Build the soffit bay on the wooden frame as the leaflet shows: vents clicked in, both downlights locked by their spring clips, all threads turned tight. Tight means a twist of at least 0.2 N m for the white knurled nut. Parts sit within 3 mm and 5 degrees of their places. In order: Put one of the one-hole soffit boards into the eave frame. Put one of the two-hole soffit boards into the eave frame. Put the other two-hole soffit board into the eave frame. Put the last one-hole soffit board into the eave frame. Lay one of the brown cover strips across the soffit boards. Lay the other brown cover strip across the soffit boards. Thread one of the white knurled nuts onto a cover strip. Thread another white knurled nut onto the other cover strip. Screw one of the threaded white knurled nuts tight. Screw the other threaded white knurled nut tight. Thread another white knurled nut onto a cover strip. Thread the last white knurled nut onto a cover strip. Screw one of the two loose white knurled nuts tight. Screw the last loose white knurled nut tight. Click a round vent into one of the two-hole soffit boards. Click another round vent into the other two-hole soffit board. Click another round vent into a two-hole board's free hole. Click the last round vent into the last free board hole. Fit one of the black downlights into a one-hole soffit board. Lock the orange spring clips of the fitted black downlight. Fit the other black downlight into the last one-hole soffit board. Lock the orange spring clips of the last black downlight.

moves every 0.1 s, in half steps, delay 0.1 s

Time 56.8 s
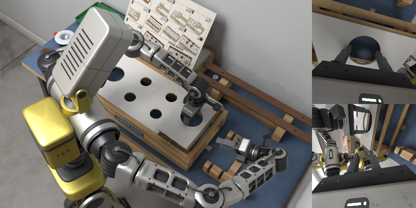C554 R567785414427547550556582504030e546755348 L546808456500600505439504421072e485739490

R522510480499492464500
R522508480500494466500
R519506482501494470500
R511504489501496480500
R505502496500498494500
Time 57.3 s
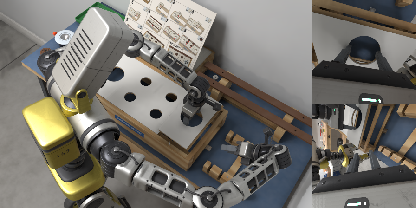C554 R572787409441566546577564508030e544752345 L546808456500600505439504421072e485739490

R500500500
hold
R500500500500500500503
R506502493495498493500 L500508500
R514504486490494485504 L500524500
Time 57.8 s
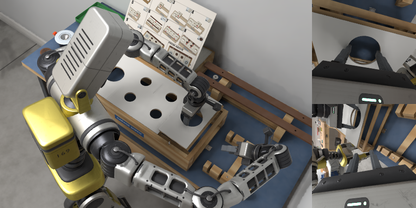C554 R573788409441568545578562508033e544752345 L546808456500600505439504421072e485739490

R522506479487492477500 L499534498
R526508473485492472504e499480496 L499534498499498498500e503510497
R527508470482490471500 L500524494e501508497
R528508472482490471504 L499510487
R528508474482490471500 L501506491497500499500
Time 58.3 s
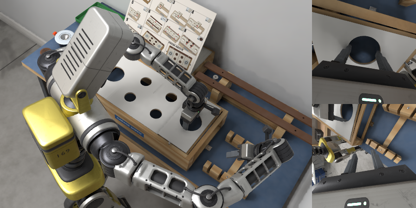C554 R579790402458586529590542508045e544748345 L546816455500600505440504420072e486742489

R530508471483490468503 L500506494496500500500
R530506471483490468500 L499508496494500500500
R529506469482490471504 L499510496493500498500
R530504471482490471500 L497508499
R530504471482490471503 L498502501
